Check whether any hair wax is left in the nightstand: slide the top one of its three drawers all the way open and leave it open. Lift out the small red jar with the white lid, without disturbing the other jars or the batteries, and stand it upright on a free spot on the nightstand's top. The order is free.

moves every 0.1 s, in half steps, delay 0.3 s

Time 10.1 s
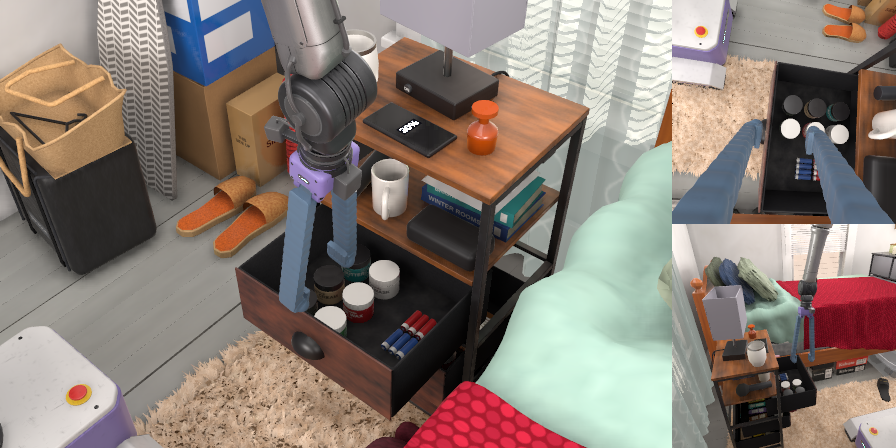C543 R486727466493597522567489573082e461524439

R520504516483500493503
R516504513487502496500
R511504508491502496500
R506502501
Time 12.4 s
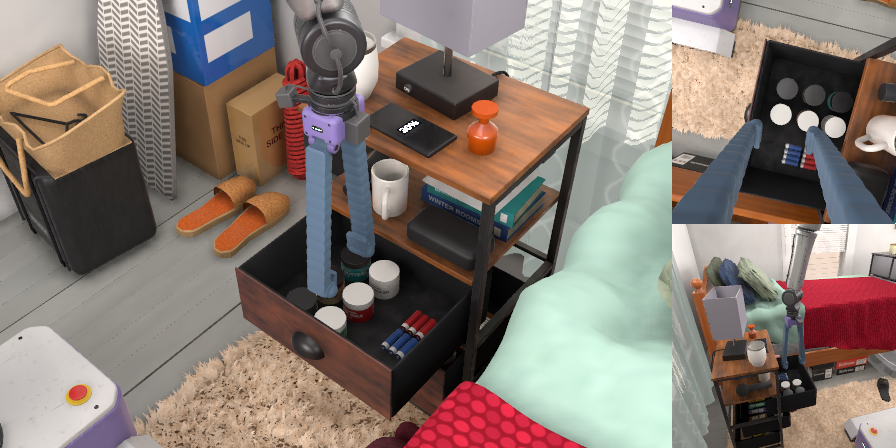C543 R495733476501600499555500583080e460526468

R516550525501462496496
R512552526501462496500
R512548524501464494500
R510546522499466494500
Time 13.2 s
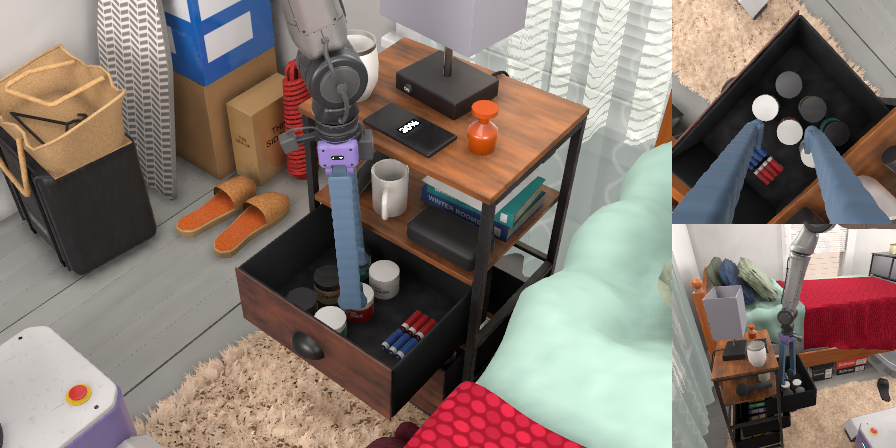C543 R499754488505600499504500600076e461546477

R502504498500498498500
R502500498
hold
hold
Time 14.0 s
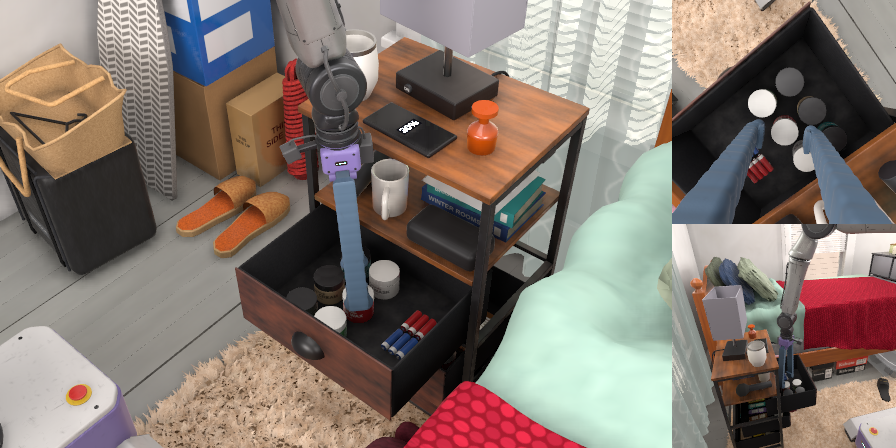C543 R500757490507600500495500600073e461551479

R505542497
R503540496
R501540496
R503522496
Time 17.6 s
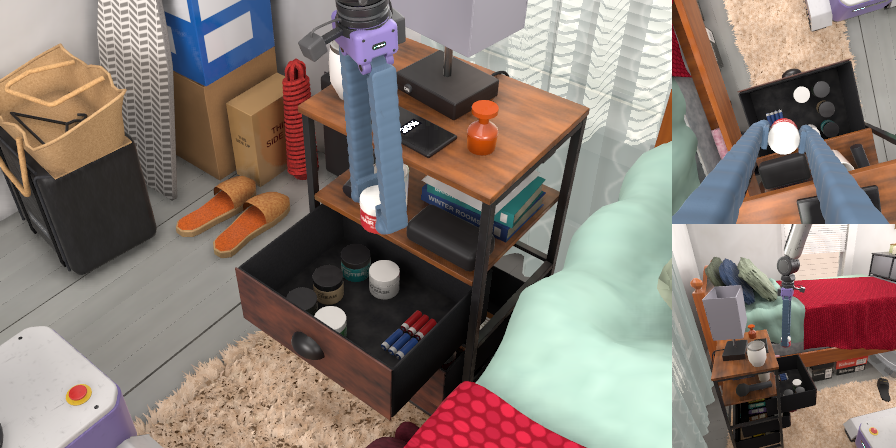C543 R511695472506600503455500589053e452500460

R582442505500464500500
R591466524500466498500
R597488540500468498500
R590506545501474496500
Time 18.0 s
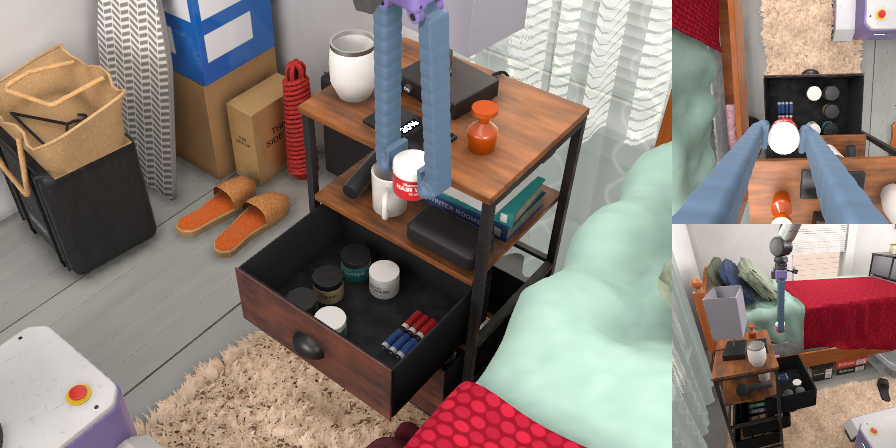C543 R524676469504600505433499574053e449492455

R580516541501480494500
R559514531501486494500
R541510522501492494500
R523506510
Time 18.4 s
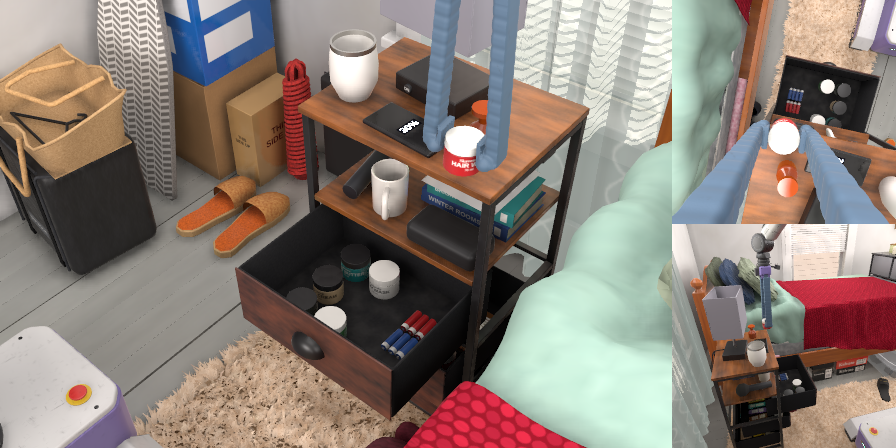C543 R542674477501600505418498558053e455506458

hold
hold
hold
R502518500
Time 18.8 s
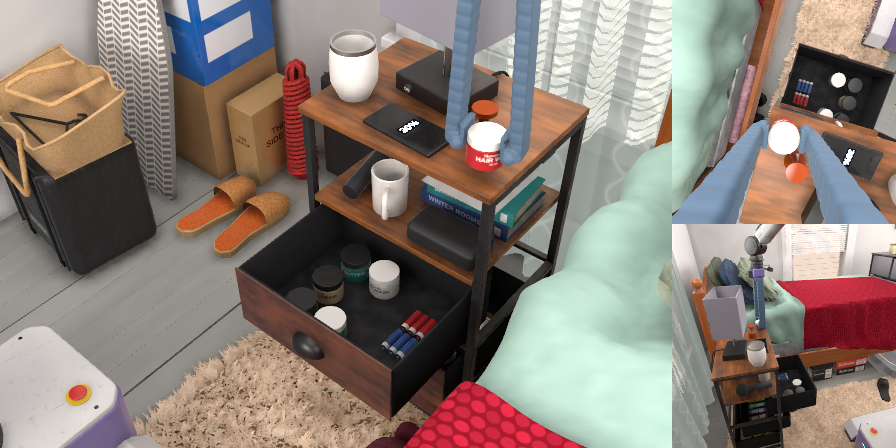C543 R549676481503600505415500553053e458515461

R502532502
R502536500
R502526500
R502520498
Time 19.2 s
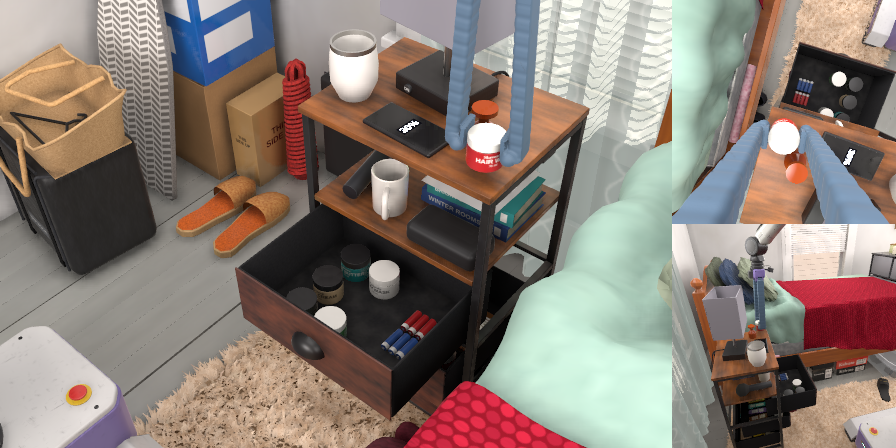C543 R549678482503600505415500553053e458515461

R502518498
hold
hold
R500508498500498500518
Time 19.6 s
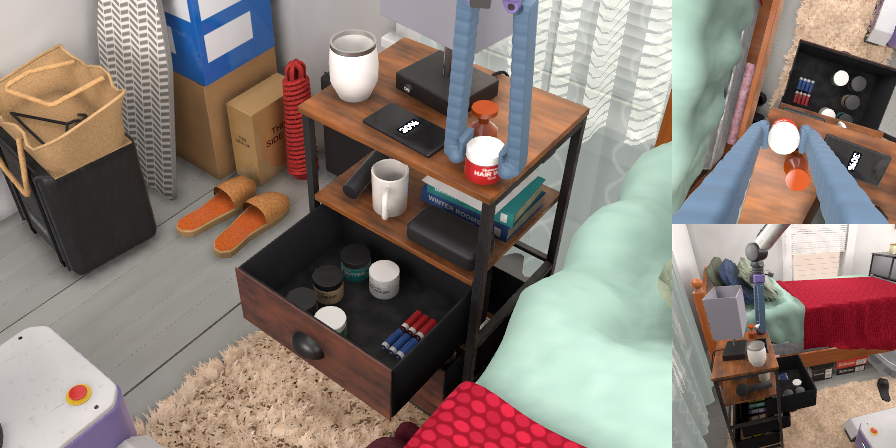C543 R549684482504600505415500553053e459519462

hold
hold
hold
R502496498
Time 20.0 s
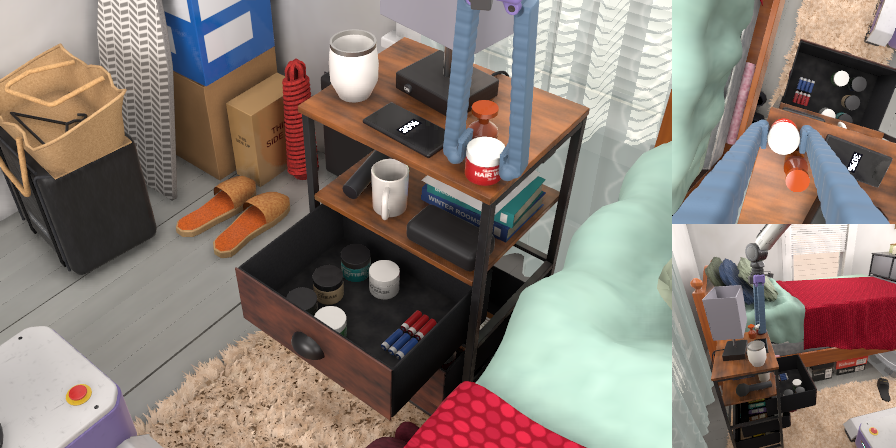C543 R549684482503600505415500553067e459520462

R502480498
R500458498
R499434496
R496422491
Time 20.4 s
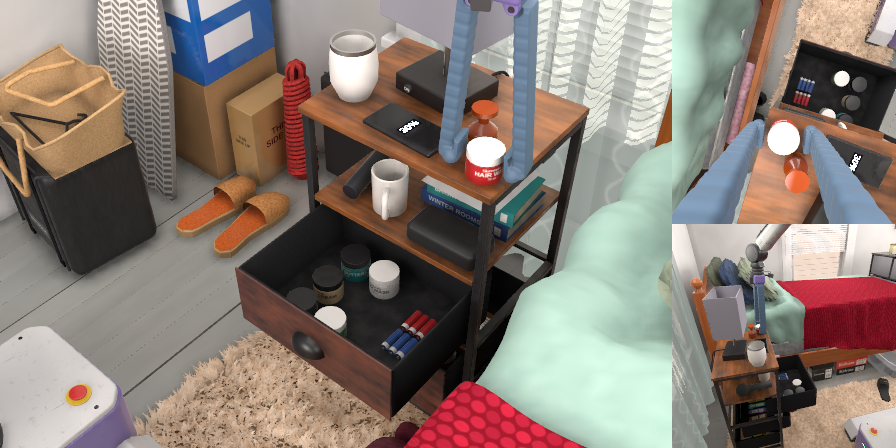C543 R549684482504600505415500553072e459520462

R482420476
R467428459
R458446450
R458464452
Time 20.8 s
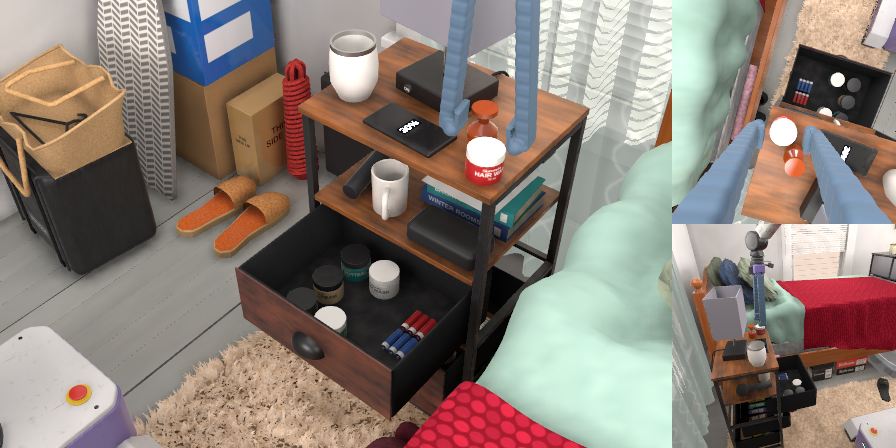C543 R548669481504600505415501553072e456510461

R468480462
R478488474
R490496486
hold
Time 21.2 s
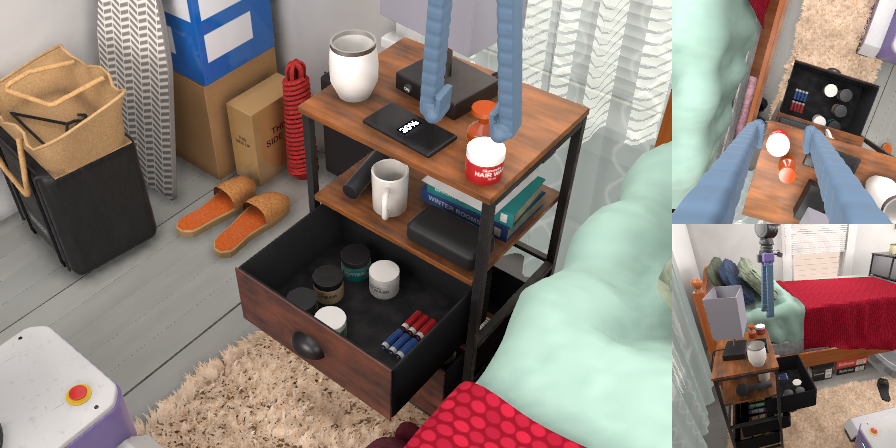C543 R540658471505600506415501553072e450493455

hold
hold
hold
R500502498
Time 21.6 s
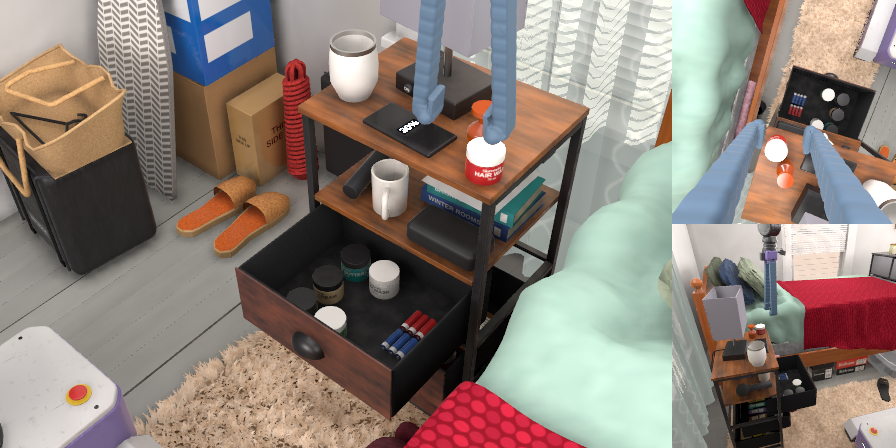C543 R538657469504600506415501553072e448490453

hold
hold
hold
hold
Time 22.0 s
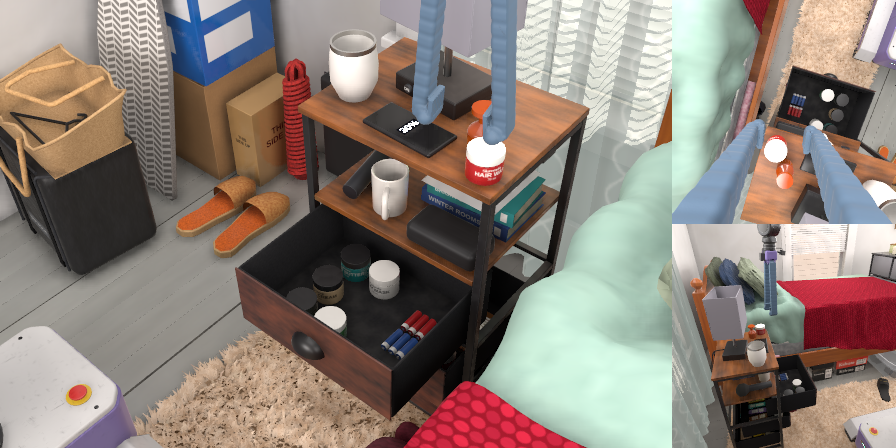C543 R537657469504600505415500553072e448491453

hold
hold
hold
hold
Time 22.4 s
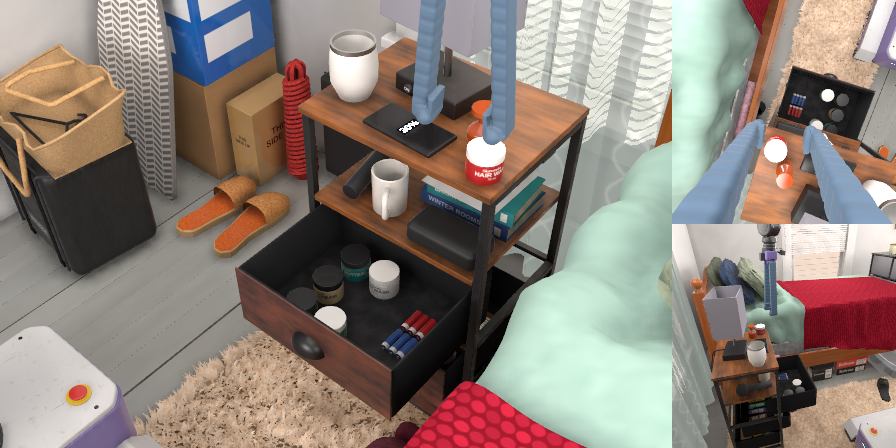C543 R537657469504600505415500553072e448491453

done
